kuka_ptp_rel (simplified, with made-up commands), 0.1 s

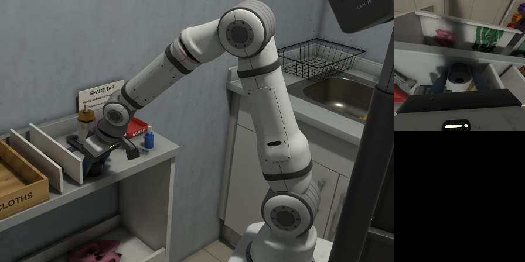R joints -2 17 120 -13 19 20, 587 5 18, 42 -6 -90, 11 99 -1, 60. Torso joints 370. Camera -69 909 724, 33 -82 -47, -91 -41 7

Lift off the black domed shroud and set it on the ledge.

GRIP(63.6)
